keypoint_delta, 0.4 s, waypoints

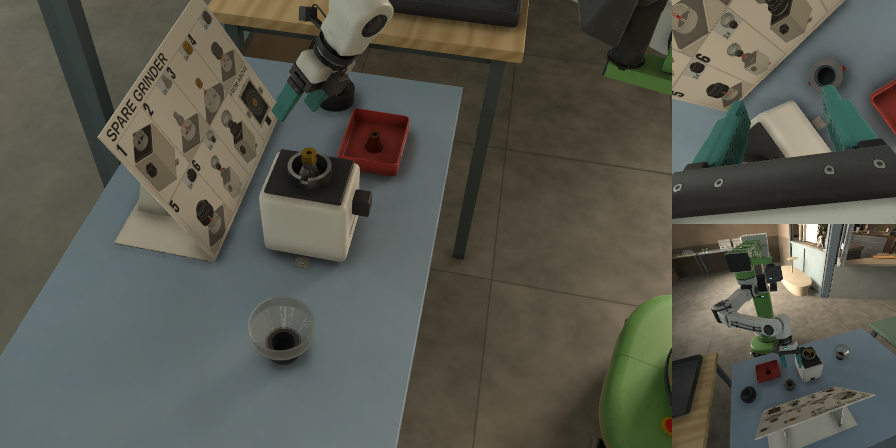R -69 786 958, -48 88 4, 63 31 71, 72. Camera 981, 0 75 66, 100 0 0

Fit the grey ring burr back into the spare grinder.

R522608526480471481403438529
